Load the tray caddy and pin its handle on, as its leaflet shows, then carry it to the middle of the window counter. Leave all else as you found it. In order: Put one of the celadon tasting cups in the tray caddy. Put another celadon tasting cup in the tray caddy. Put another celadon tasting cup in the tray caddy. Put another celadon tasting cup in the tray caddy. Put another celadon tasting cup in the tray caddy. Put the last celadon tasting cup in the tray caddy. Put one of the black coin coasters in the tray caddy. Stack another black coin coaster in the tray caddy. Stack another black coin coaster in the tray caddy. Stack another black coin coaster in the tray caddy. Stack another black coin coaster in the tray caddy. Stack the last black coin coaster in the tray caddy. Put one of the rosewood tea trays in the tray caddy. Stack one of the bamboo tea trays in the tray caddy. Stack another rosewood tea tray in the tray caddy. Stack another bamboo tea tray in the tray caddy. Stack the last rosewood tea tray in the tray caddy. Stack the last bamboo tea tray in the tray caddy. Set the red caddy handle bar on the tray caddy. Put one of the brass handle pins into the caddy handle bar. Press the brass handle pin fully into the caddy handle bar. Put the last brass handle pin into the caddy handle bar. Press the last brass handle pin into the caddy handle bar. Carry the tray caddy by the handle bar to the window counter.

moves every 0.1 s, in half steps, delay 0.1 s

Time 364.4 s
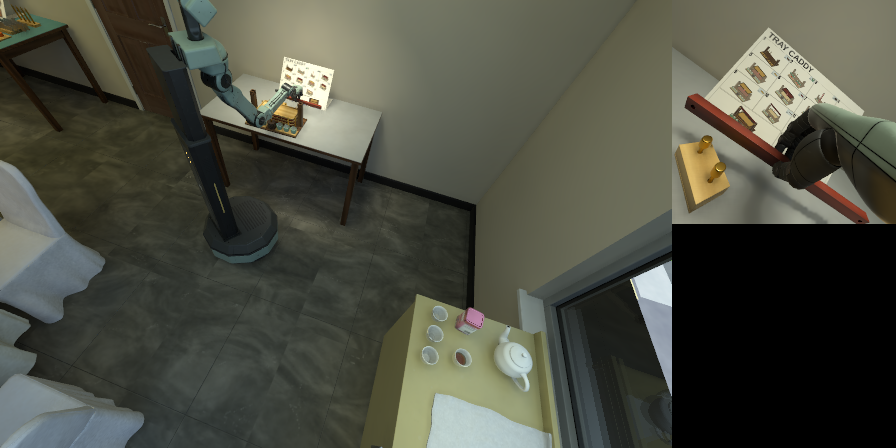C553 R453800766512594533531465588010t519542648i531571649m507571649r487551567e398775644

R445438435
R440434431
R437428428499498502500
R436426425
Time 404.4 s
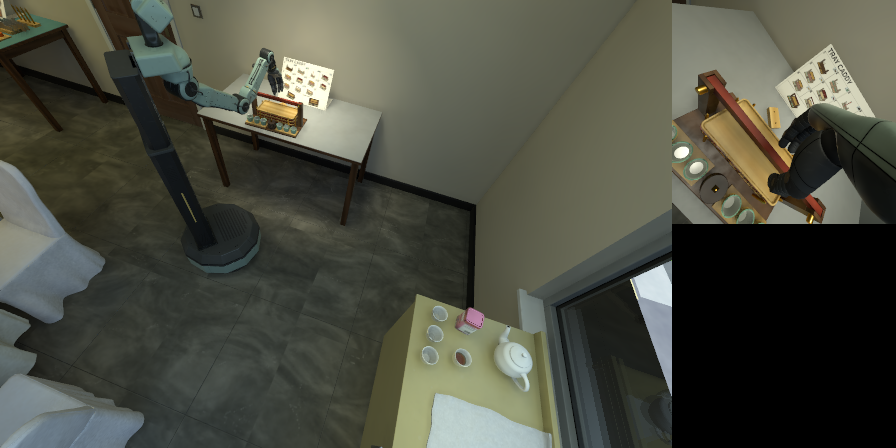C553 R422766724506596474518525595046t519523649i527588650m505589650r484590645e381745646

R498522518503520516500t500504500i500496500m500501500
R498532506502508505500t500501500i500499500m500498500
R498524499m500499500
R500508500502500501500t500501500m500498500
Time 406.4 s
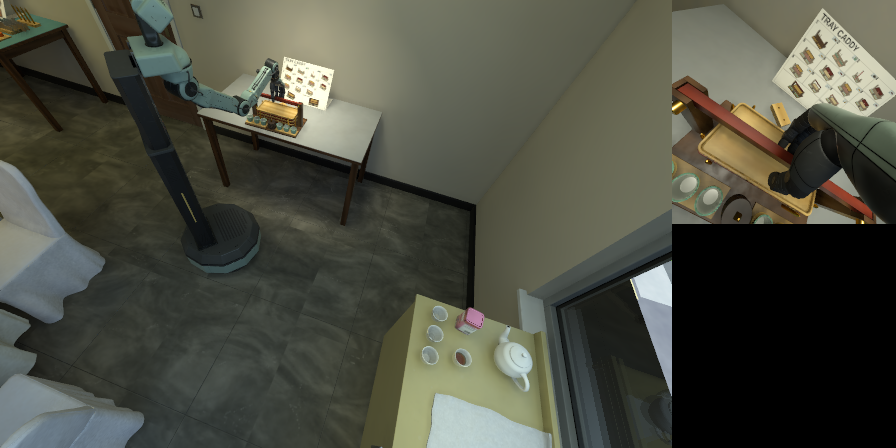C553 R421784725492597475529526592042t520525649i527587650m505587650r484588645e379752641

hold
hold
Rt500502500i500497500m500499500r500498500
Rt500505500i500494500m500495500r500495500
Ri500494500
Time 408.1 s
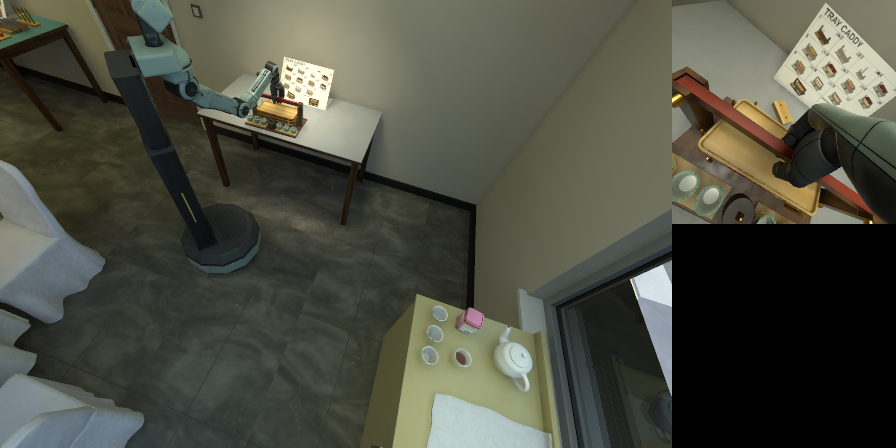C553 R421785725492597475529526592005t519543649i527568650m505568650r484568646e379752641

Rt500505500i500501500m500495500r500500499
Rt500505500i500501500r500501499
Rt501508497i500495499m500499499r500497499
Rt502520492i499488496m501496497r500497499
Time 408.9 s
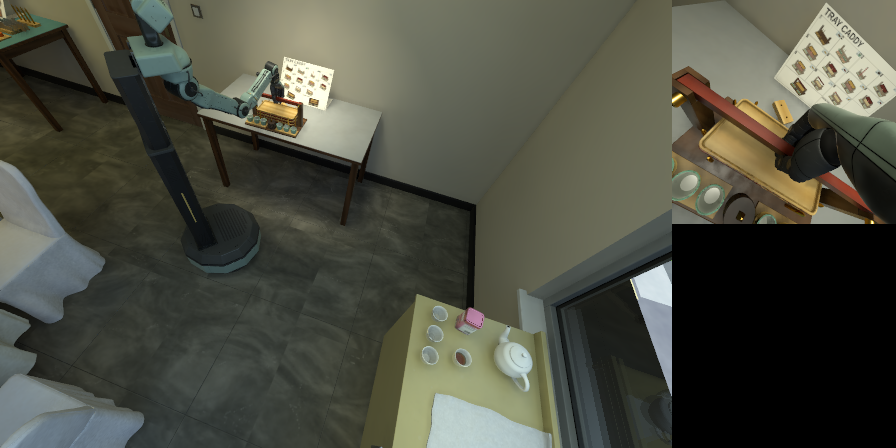C553 R421785725492597475529526592000t520552647i527566649m506560647r484565645e379753641

R498474493
R498460489
R498444487t504527487
R504430482
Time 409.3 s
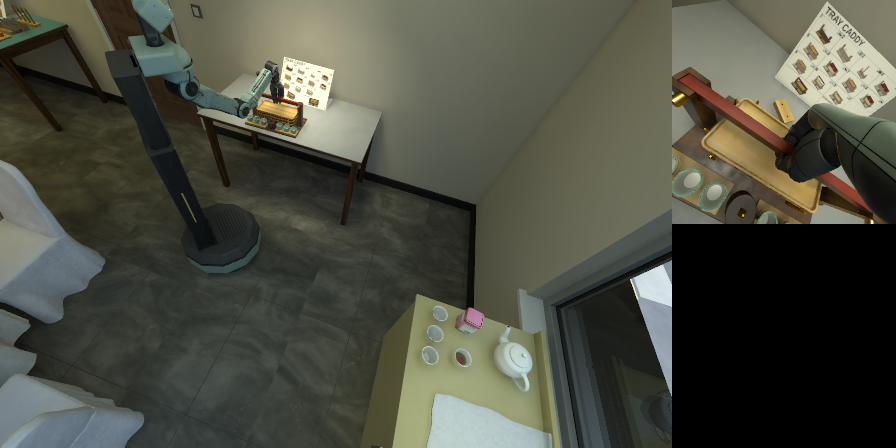C553 R420784723491596474529528592000t520553647i526568650m505560648r484566645e379753640

R515408482503502497500
R532424477501504496500
R547452470501506496500
R553472466501506498500
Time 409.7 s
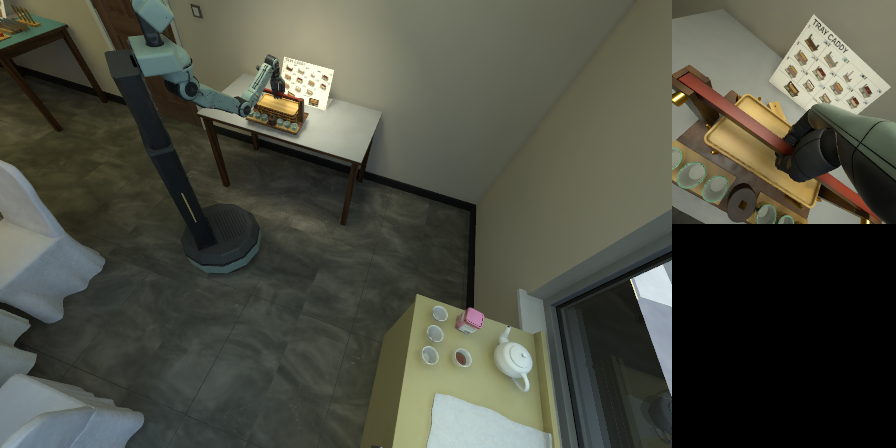C553 R425772718491596475531527591000t520553647i526568650m505561648r484567646e384750640

R554468469501506498500
R552468468501506496500
R548468468501506496500
R548468468501506496500
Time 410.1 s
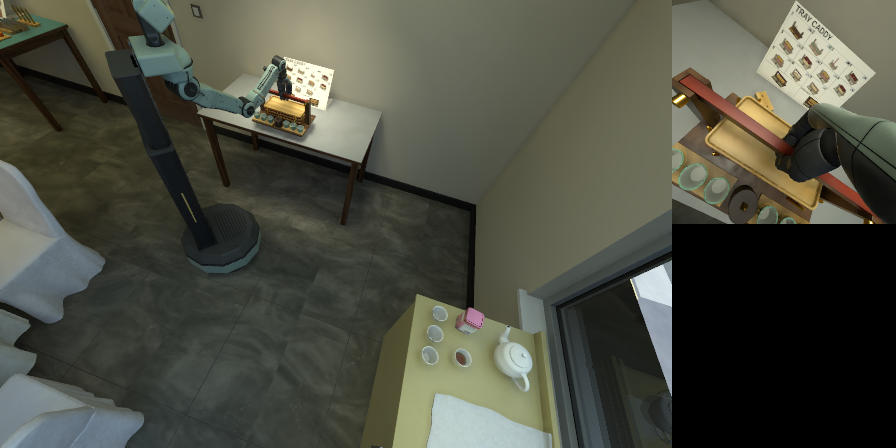C553 R437771711490596475535527590000t520553647i526568650m505561648r484566646e390748637

R550468467501508496500
R553468466501508496500
R550468467501506496500
R544470473501504496500
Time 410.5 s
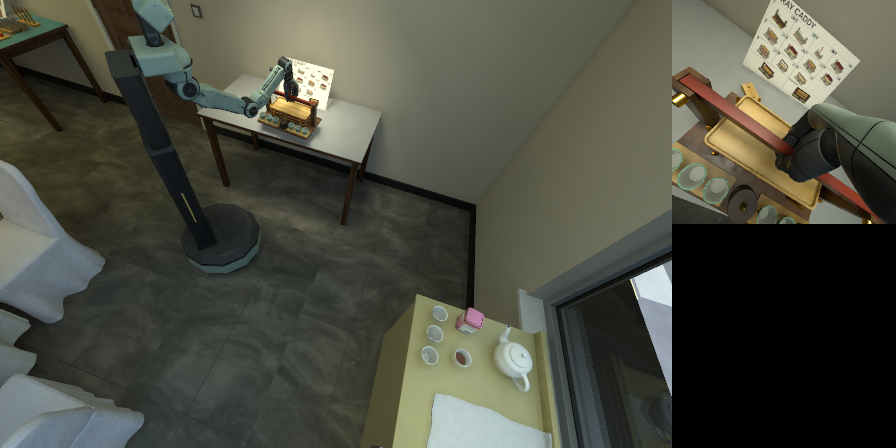C553 R449768704489596476540527588000t520553647i526568650m505561648r484567646e396746634

R534472478501504496500
R516474487
R502476494
hold
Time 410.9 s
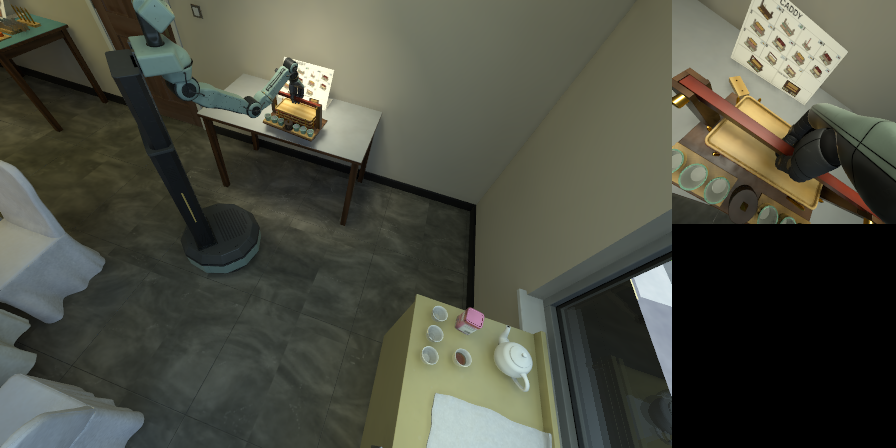C553 R456767701489596476542527587000t520553647i526568650m505561648r484566646e399744633

hold
hold
hold
R497478497
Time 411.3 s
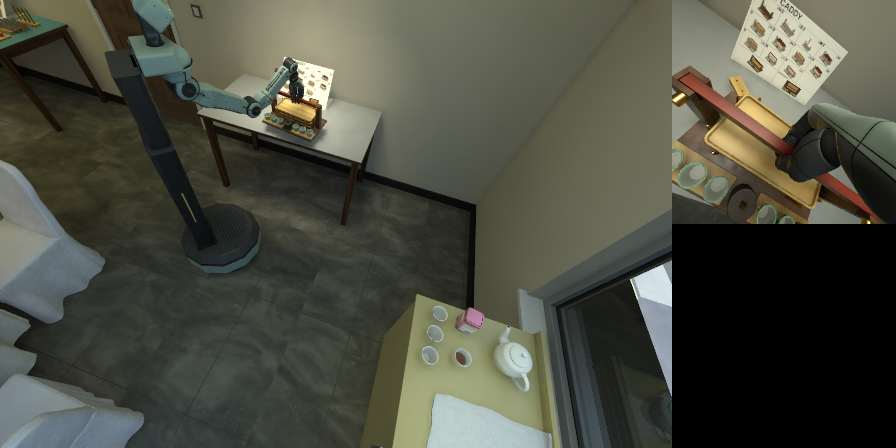C553 R456767701489596476542527587000t520553647i526568650m505561648r484567646e399744633

R495474496
R493474495
hold
hold
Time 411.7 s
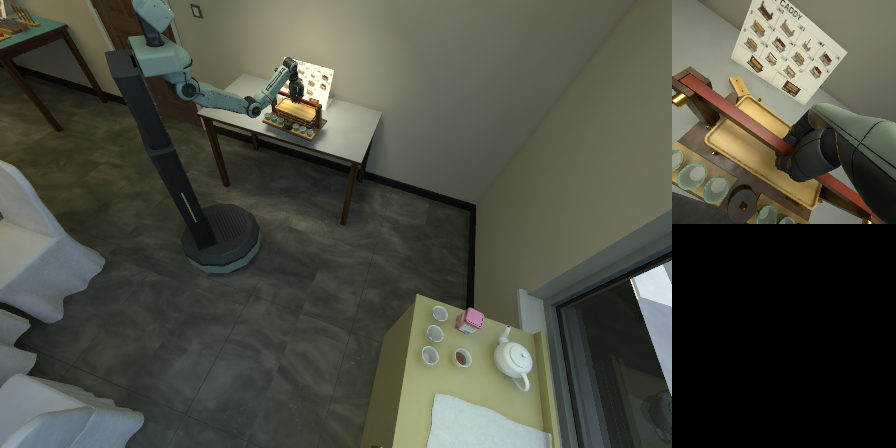C553 R455766700489596476542527587000t520553647i526568650m505561648r484567646e399744633

hold
B500500499
B498500496
B495500490
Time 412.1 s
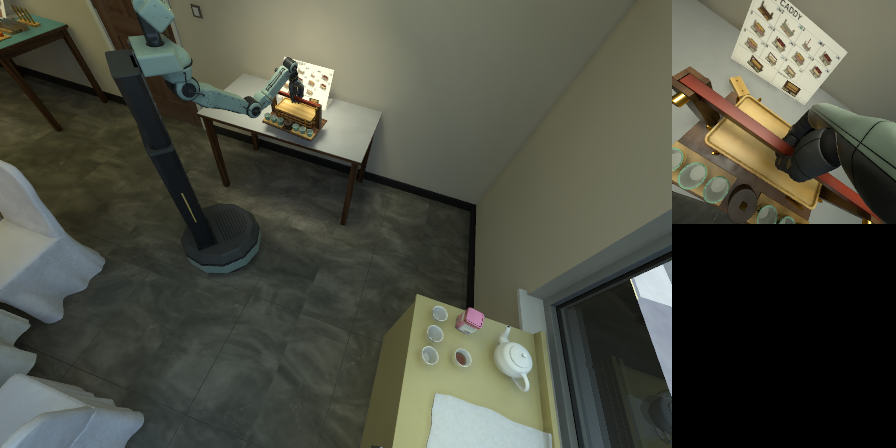C553 R456767700489596476543527586000t520553647i526568650m505561648r484567646e399744632

B491500483
B488500477
R498476493 B485500472
B482501466
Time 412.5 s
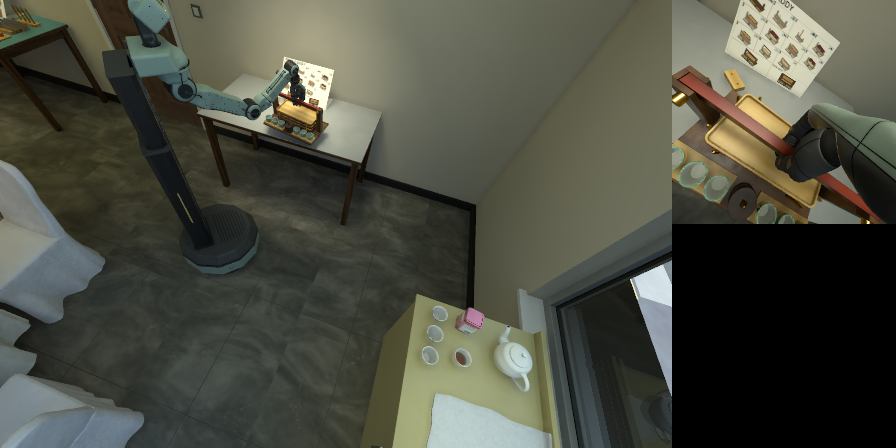C553 R460766688487596477548527584000t520553647i526568650m505561648r484567646e399744625

R498478495 B479501461
B477501457
B475501452
B472501448
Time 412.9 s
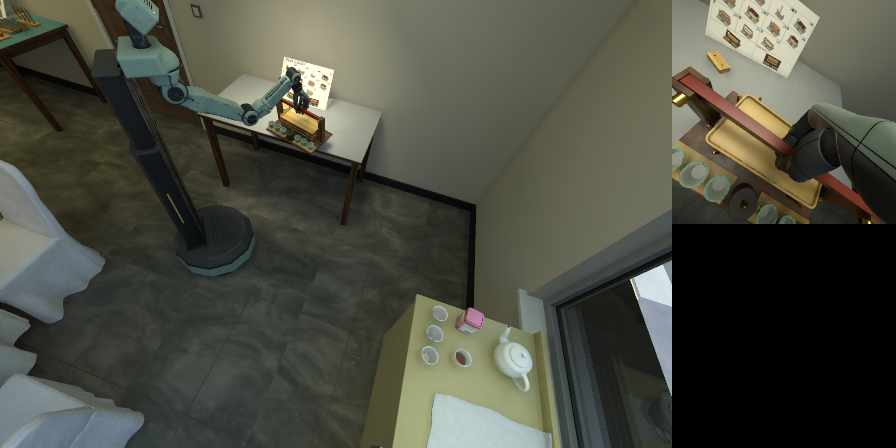C553 R467766663484596479559527576000t520553647i526568650m505561648r484567646e397744609

B470502444
B469502441
R498476495501502496500 B467502440
R496478499 B466502438
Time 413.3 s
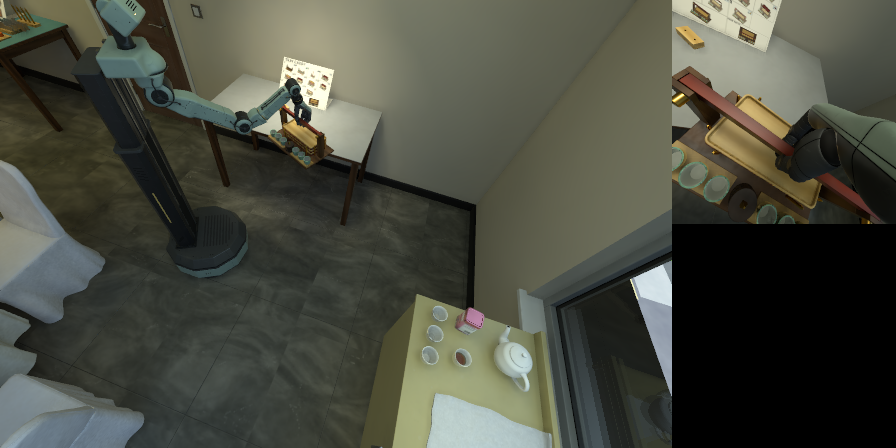C553 R470766629480596482572526564000t520553647i526568650m505561648r484566646e392744588

B465502435
B464502434
B463502432
B464503432
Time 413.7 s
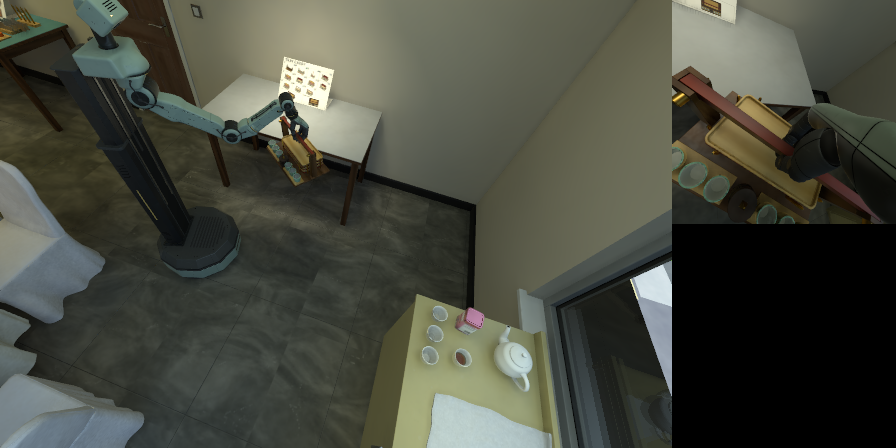C553 R465766590477597487584526548000t520553647i526568650m505561648r484567646e381745566

B464503433
B465502436
B466502437
B467502437
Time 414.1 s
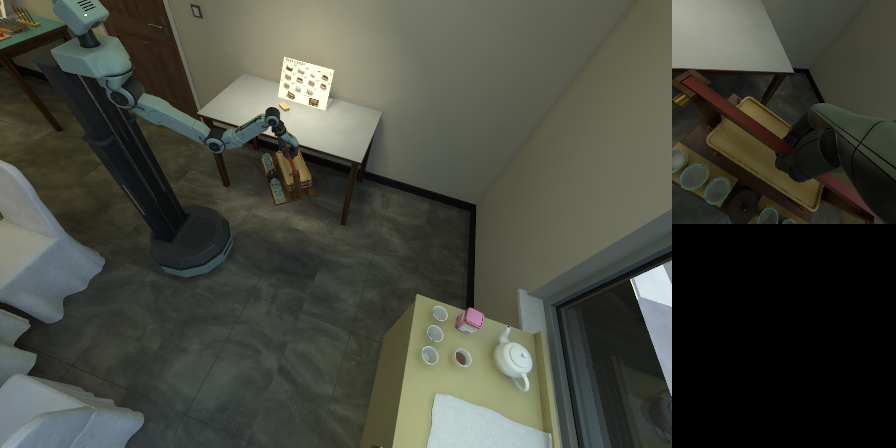C553 R453766553475597492592526529000t520553647i526568650m505561648r484566645e366745547

B467502440
B469502444
B472502448
B474502452
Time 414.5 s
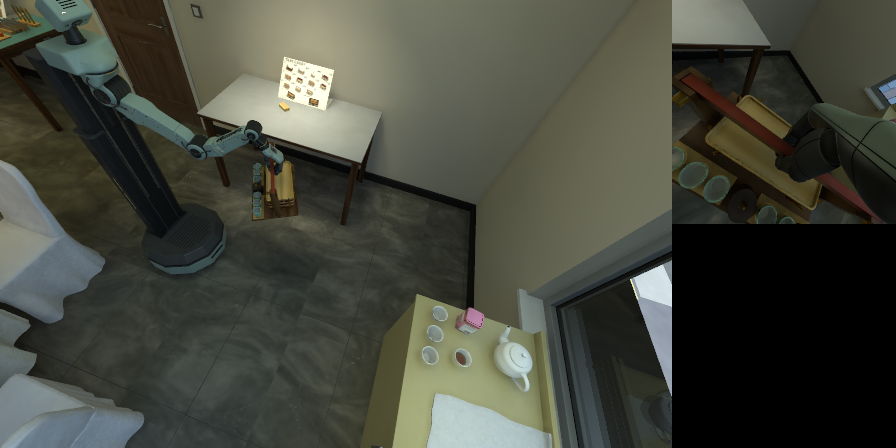C553 R437766523474597497596526512000t520553647i526568650m505561648r484566646e349745533

B476502457
B479501462
R498478506 B482501467
B484501471
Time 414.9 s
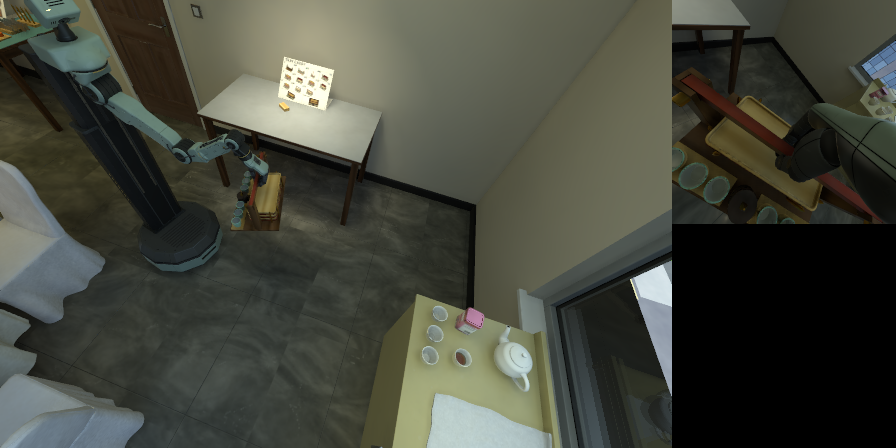C553 R422766505474597500597526500000t520553647i526568650m505561648r484566646e337745525

B487501476
R497480501499498497500 B491501482
R501478504 B494501487
B497501493
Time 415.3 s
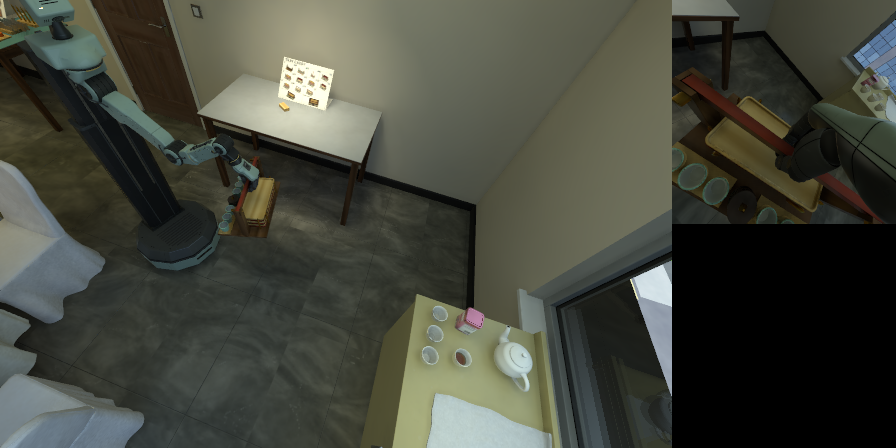C553 R415766497474597501596526495000t520553647i526568650m505561648r484566646e330745522

hold
hold
hold
hold
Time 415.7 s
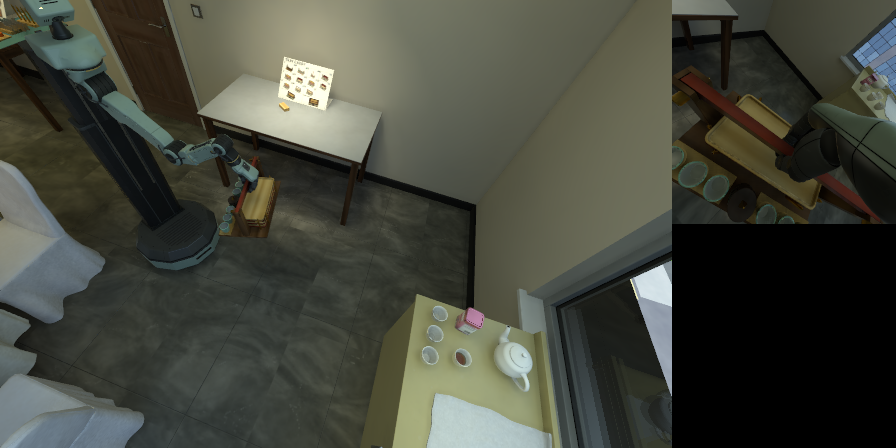C553 R415766497474597501596526495000t520553647i526568650m505561648r484567646e330744522

R495478502 B500500500
hold
hold
hold
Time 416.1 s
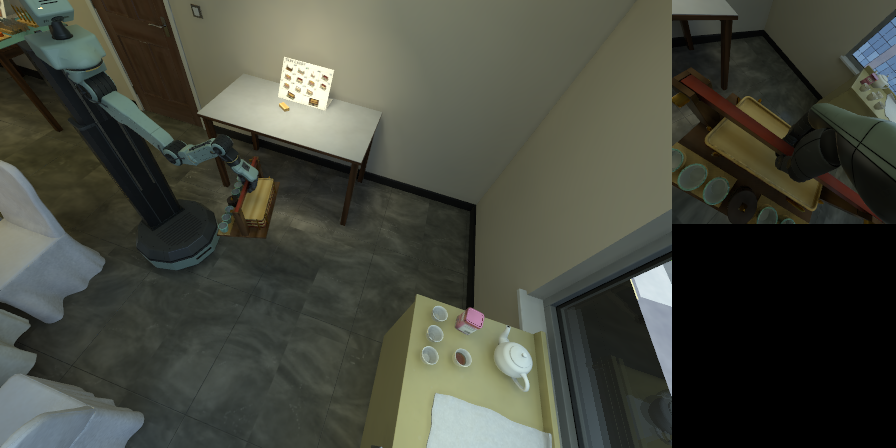C553 R415766497474597501596526495000t520553647i526568650m505561648r484567646e330745523

R497478501
hold
hold
hold
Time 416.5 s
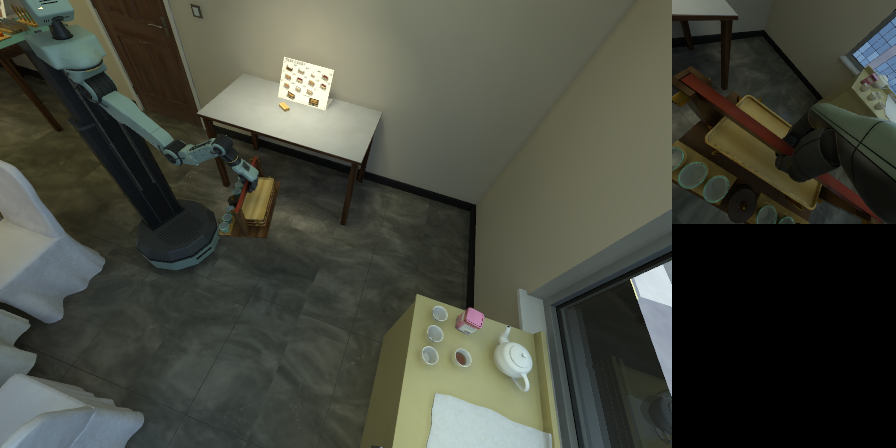C553 R415766497474597501596526495000t520553647i526568650m505561648r484567646e330745522

hold
hold
B502500499
B507500497
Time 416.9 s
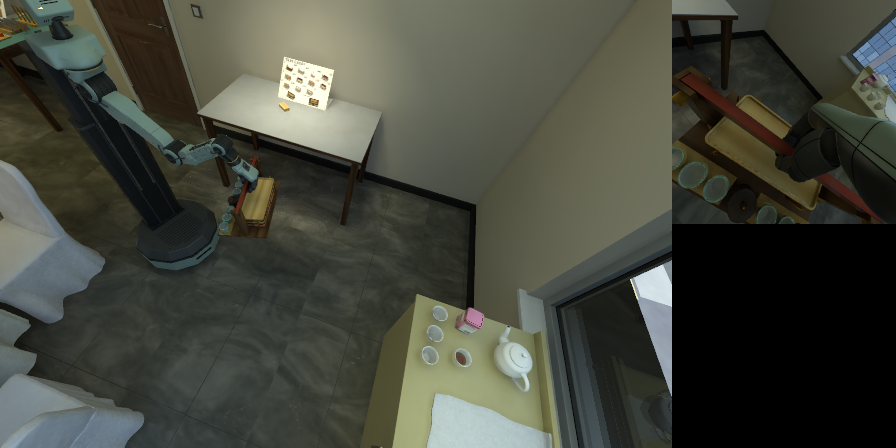C553 R415766497474597501596526495000t520553647i526568650m505561648r484567646e331745522

B513500495
B518500491
B523500488
B529499486
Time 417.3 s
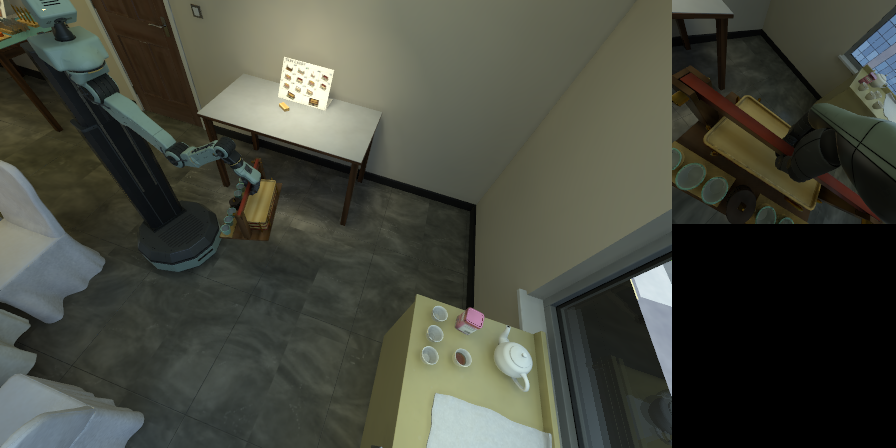C553 R420766490474597502596526494000t520553647i526568650m505561648r484567646e336745516

B534499483
B538499483
B543499483
B547499481
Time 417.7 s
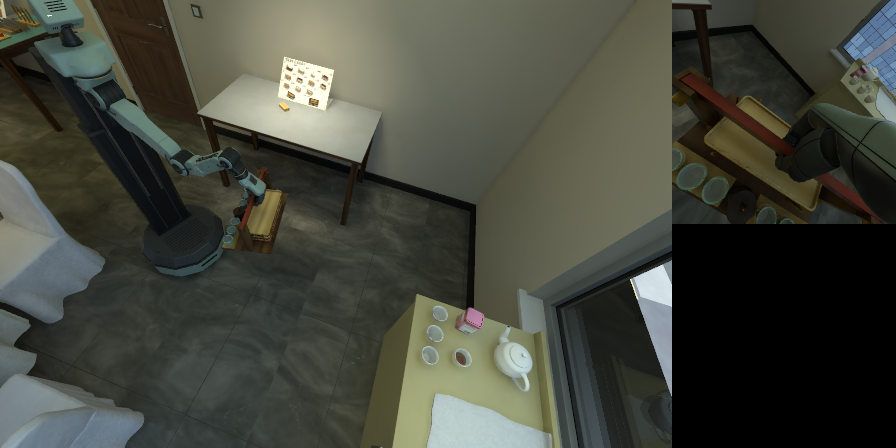C553 R429766471474597503596526489000t520553647i526568650m505561648r484567646e347745501

B551499480
R498480499 B554498479
B557498478
B559498478
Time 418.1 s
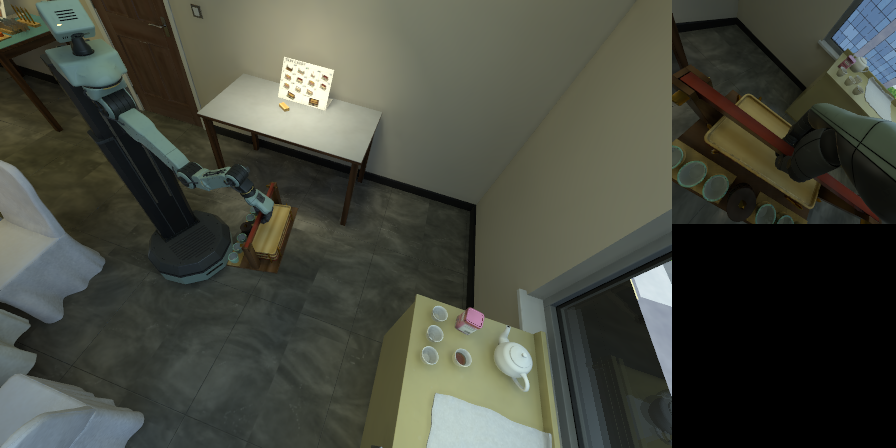C553 R442766444474597505595526483000t520553647i526568650m505561648r484567646e362745480

B561498478
B563498478
B564498478
B564498477
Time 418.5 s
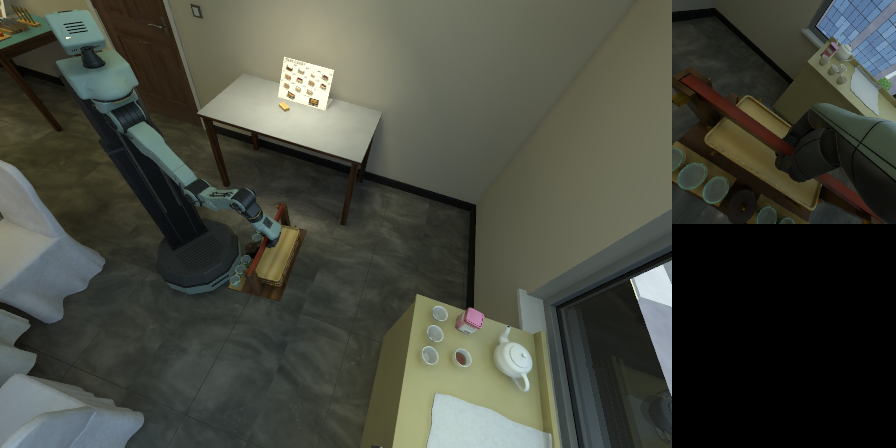C553 R455766412475597506593526476000t520553647i526568650m505561648r484567646e377745454

B564498477
B563498478
B562498478
B561498479
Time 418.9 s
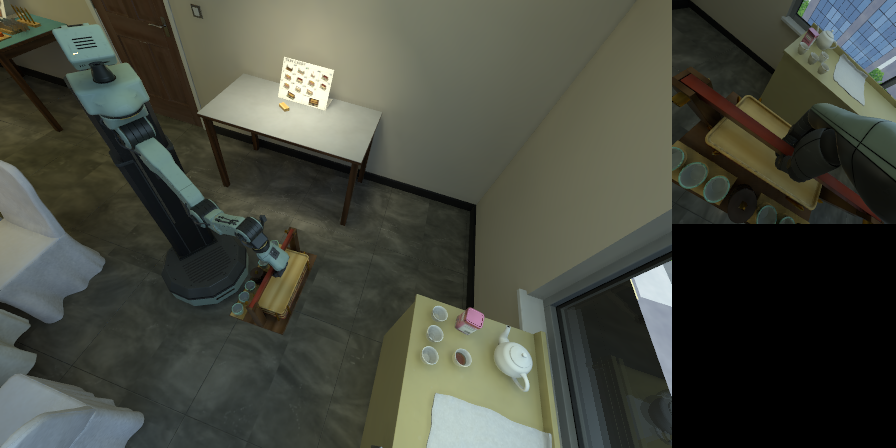C553 R465766378475597508591526469000t520553647i526568650m505561648r484567646e390745426

B559499480
B556499481
B554499480
B550499481
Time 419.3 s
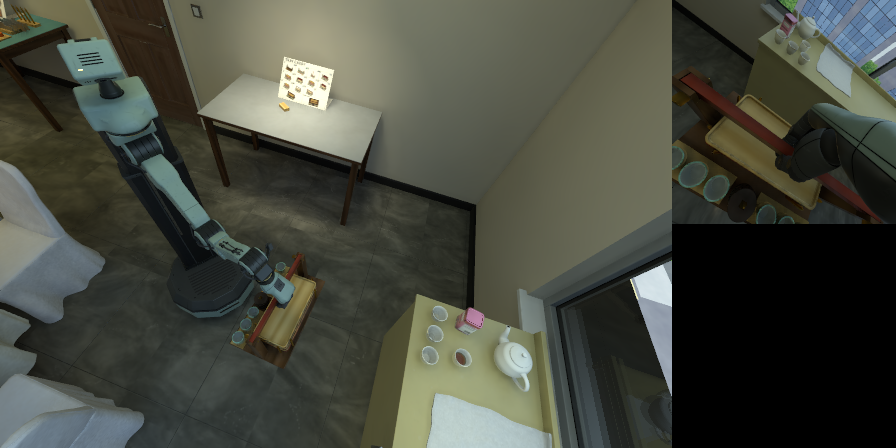C553 R472767348476597510589526463000t520553647i526568650m505561648r484567646e401745400

B546499483
R496476505 B543499484
B539499486
B533499489
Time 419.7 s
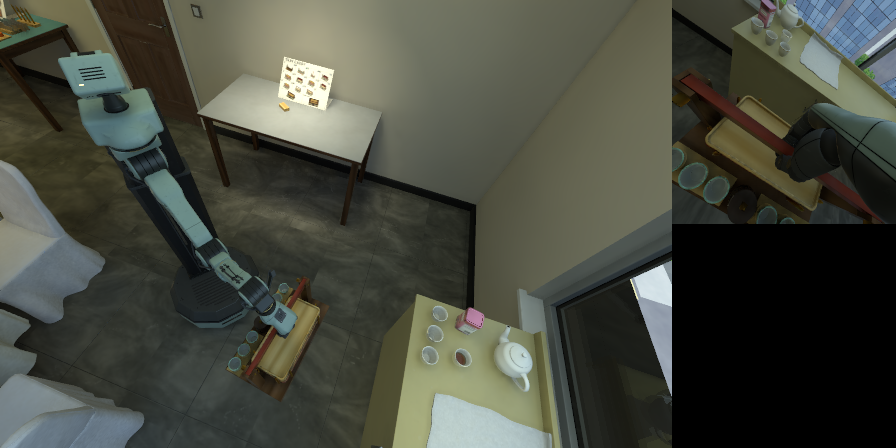C553 R476766324476597511587526458000t520553647i526568650m505561648r484567646e408744380

B528499491
B523499493
B518500494
B512500496
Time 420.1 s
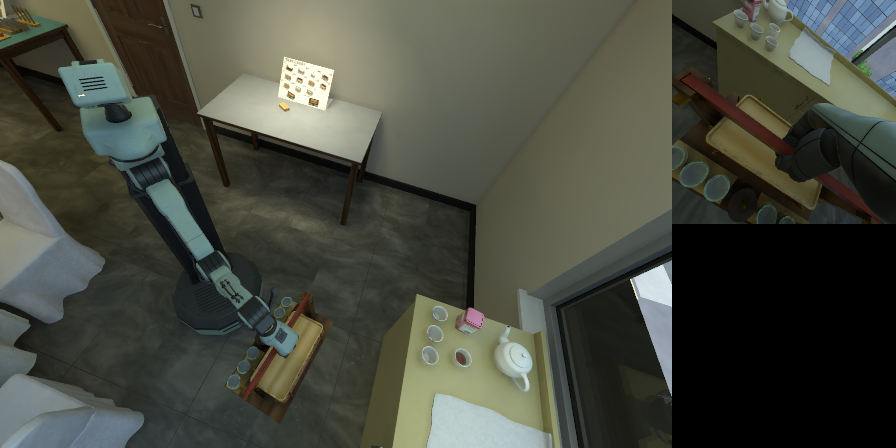C553 R478766312477597512586526456000t520553647i526568650m505561648r484567646e411744369

B506500497
hold
B501500497
B502500497
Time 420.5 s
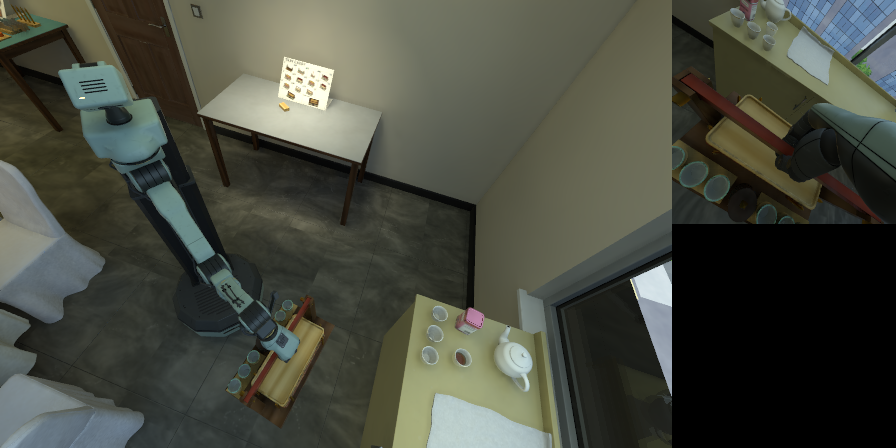C553 R479766310477597512586526456000t520553647i526568650m505561648r484567646e412745368

B503500497
B504500498
B505500498
B505500498
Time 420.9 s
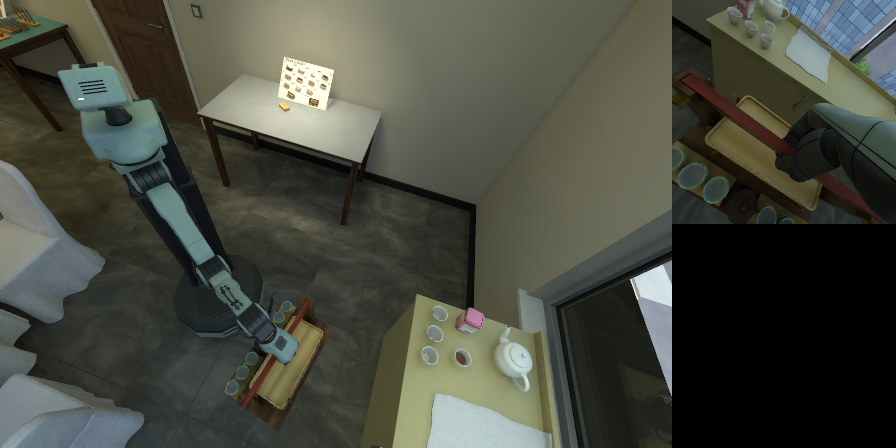C553 R479766307477597512586526455000t520553647i526568650m505561648r484567646e412744366

B506500498
B507500497
B508500497
B509500497
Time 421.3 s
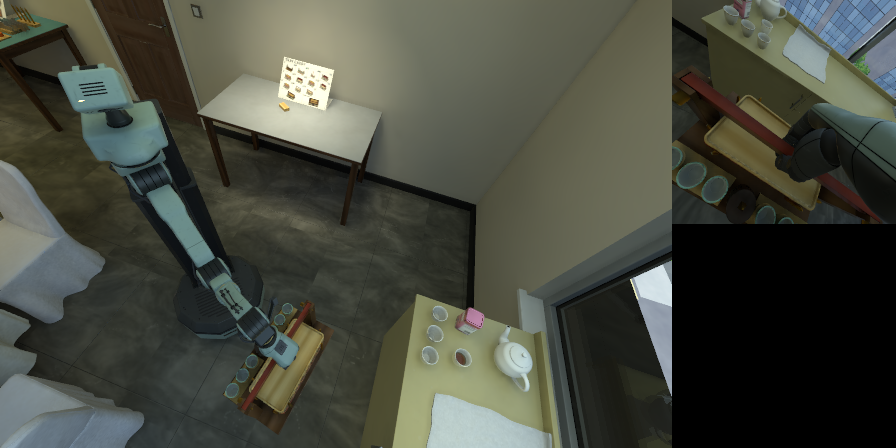C553 R479766304477597512585526455000t520553647i526568650m505561648r484567646e413744363

B509500497
B510500497
B510500496
B510500496
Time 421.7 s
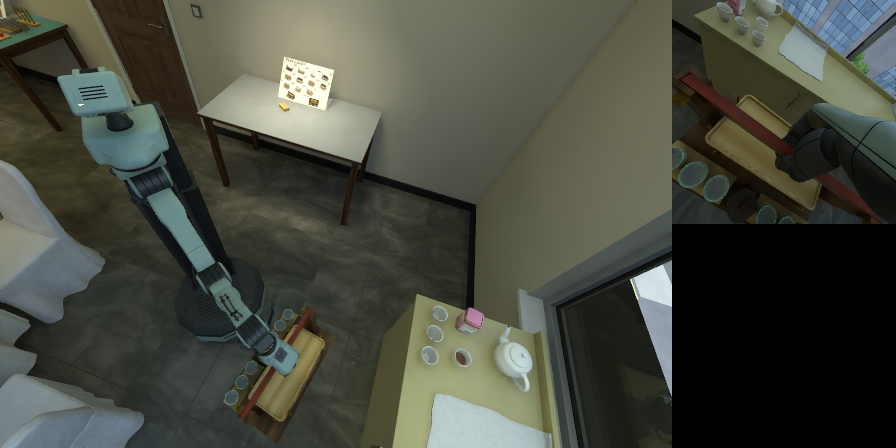C553 R480766299477597512585526454000t520553647i526568650m505561648r484567646e414744358

B510500496
B511500496
B511500496
B510500497
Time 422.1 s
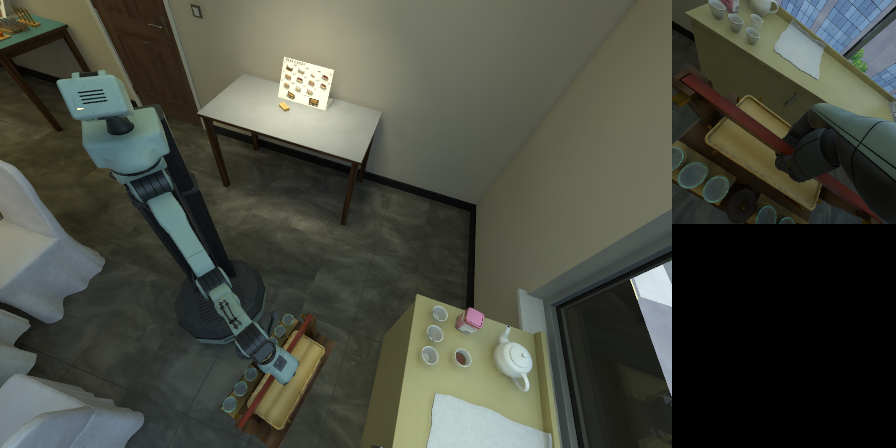C553 R480766293477597513584526453000t520553647i526568650m505561648r484567646e416744353

B509500497
B509500496
B509500496
B509500497
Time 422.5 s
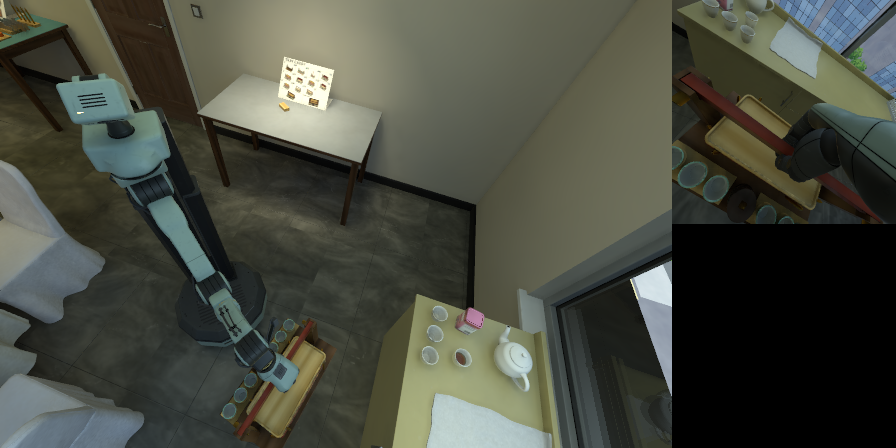C553 R480766288477597513584526452000t520553647i526568650m505561648r484567646e417744349

B509500497
B508500497
B506500497
B505500498
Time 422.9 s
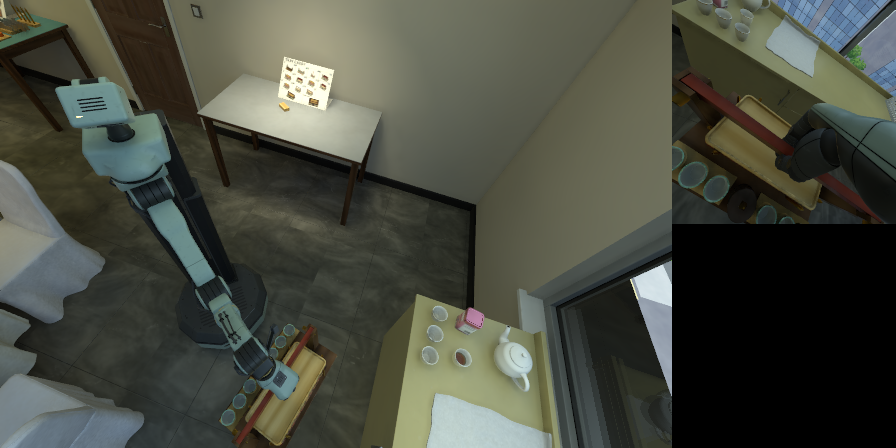C553 R481767283477597513583526451000t520553647i526568650m505561648r484567646e417744345

B505500498
B504500498
B503500498
B502500499
